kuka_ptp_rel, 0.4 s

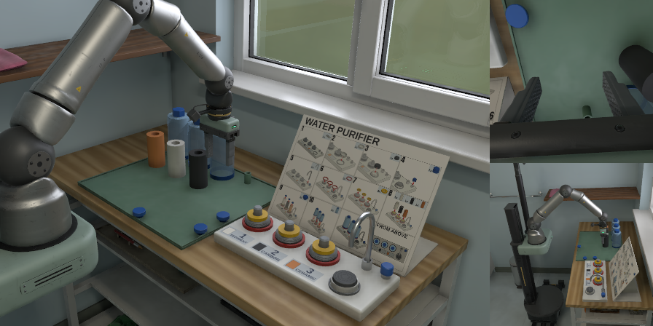R joints -7 42 -3 92 3 46 2, 604 50 151, 0 0 -100, -1 100 0, 69. Torso joints 574. Base. Camera -341 -938 765, 66 62 -42, 69 -72 2

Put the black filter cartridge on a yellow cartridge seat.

PTP_REL {A1 -8.03, A2 3.89, A3 0.15, A4 -8.68, A5 -0.16, A6 4.77, A7 8.58}
